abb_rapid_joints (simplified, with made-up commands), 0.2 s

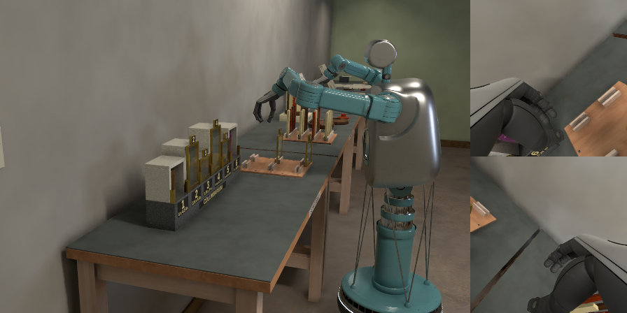R joints 145 81 -107 128 84 -82 48, 444 -336 264, 0 0 -100, 100 -1 0, 56, tips 14 11 124, 21 82 126, 4 82 126. L joints 112 27 -87 93 66 -83 67, 600 94 227, 0 1 -100, -100 1 0, 20, tips 15 -29 125, 22 -64 125, 4 -65 125. Torso joints 236. Base. Camera 54 2225 612, 30 -92 -25, -95 -31 1
T_ROB_R: MoveAbsJ [144.8,80.5,-107.0,128.1,84.3,-81.9,48.5], v10, fine, tool0;
T_ROB_R: g_MoveTo 55.8;
T_ROB_R: Set_thumb [14.4,11.1,124.3];
T_ROB_R: Set_index [21.1,81.8,125.6];
T_ROB_R: Set_middle [4.3,82.0,125.6];
T_ROB_L: MoveAbsJ [112.0,26.7,-86.6,93.2,66.3,-83.4,66.6], v10, fine, tool0;
T_ROB_L: g_MoveTo 20.3;
T_ROB_L: Set_thumb [15.1,-29.4,124.6];
T_ROB_L: Set_index [21.5,-64.3,125.4];
T_ROB_L: Set_middle [3.7,-65.0,125.5];
Set_torso [235.5];
Set_base [0.0,0.0,0.0];

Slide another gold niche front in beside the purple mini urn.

T_ROB_R: MoveAbsJ [144.8,80.6,-107.0,128.1,84.3,-81.8,48.4], v10, fine, tool0;
T_ROB_R: g_MoveTo 56.1;
T_ROB_R: Set_thumb [14.6,11.1,124.3];
T_ROB_R: Set_index [21.1,82.0,125.6];
T_ROB_R: Set_middle [4.3,82.6,125.6];
T_ROB_L: MoveAbsJ [111.5,19.4,-87.9,92.8,64.9,-84.9,74.2], v300, fine, tool0;
T_ROB_L: g_MoveTo 20.6;
T_ROB_L: Set_thumb [15.3,-29.1,124.6];
T_ROB_L: Set_index [21.5,-64.4,125.4];
T_ROB_L: Set_middle [3.8,-65.1,125.5];
Set_base [0.0,0.1,0.0];
